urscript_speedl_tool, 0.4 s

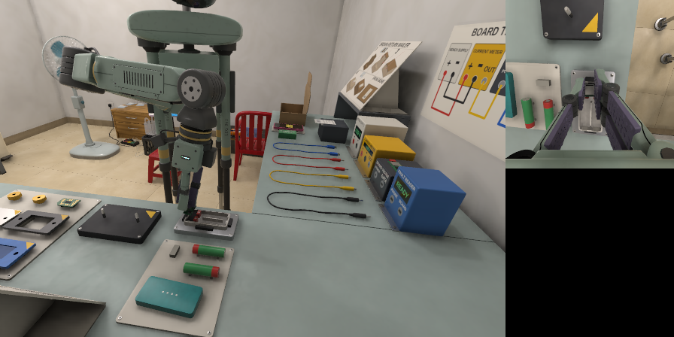R -135 328 447, -19 98 -9, 10 11 99, 12. Base. Camera 1241, 2 47 88, 100 -5 0

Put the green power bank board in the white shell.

speedl(in_tool([-0.002, 0.001, 0.014, 0.00, 0.00, 0.00]), a=5)
rq_move(238)
set_base([0.000, 0.000, 0.000])
